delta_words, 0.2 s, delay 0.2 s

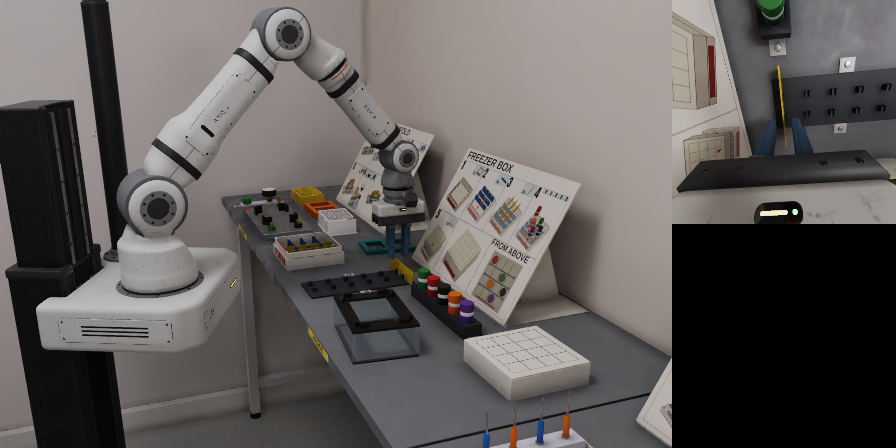R 128 503 1461, -1 100 0, -95 -1 -31, 22. Base. Camera 1410, -1 28 96, 100 3 0

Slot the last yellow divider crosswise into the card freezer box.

R down 24
